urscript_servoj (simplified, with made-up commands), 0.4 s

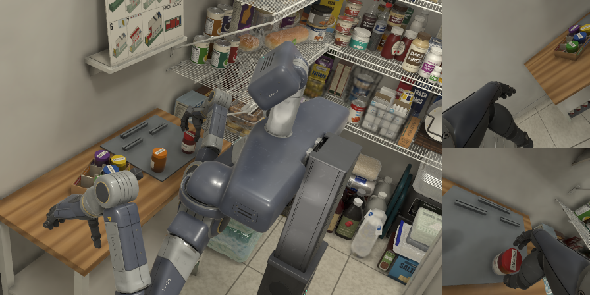R joints -16 43 64 104 -22 -87 -34, 477 -409 91, 0 0 -100, 91 -42 0, 64, tips 15 7 125, 24 86 126, 6 86 126, -10 40 66, -22 39 60. L joints -90 -60 136 131 75 -109 18, 331 343 241, 0 0 -100, -100 0 0, 96, tips 15 12 123, 21 -106 124, 4 -106 125, -13 -107 122, -28 -104 102. Torso joints 592. Base. Camera -225 932 1070, 32 -77 -56, -85 -49 18
right: servoj([-0.2874, 0.7529, 1.1194, 1.8098, -0.3804, -1.5263, -0.5916])
right: rq_move(86)
right: set_thumb([0.015, 0.007, 0.125])
right: set_index([0.024, 0.086, 0.126])
right: set_middle([0.006, 0.086, 0.126])
right: set_ring([-0.010, 0.040, 0.066])
right: set_little([-0.022, 0.039, 0.060])
left: servoj([-1.5722, -1.0445, 2.3750, 2.2794, 1.3013, -1.8987, 0.3112])
left: rq_move(0)
left: set_thumb([0.015, 0.012, 0.123])
left: set_index([0.021, -0.106, 0.124])
left: set_middle([0.004, -0.106, 0.125])
left: set_ring([-0.013, -0.107, 0.122])
left: set_little([-0.028, -0.104, 0.102])
set_torso([0.592])
set_base([0.000, 0.000, 0.0000])

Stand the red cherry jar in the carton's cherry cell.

right: servoj([-0.2932, 0.7410, 1.1268, 1.8061, -0.3707, -1.5150, -0.5888])
right: rq_move(100)
right: set_thumb([0.015, 0.011, 0.125])
right: set_index([0.024, 0.082, 0.126])
right: set_middle([0.006, 0.081, 0.126])
right: set_little([-0.021, 0.039, 0.059])
set_base([0.000, 0.000, 0.0001])
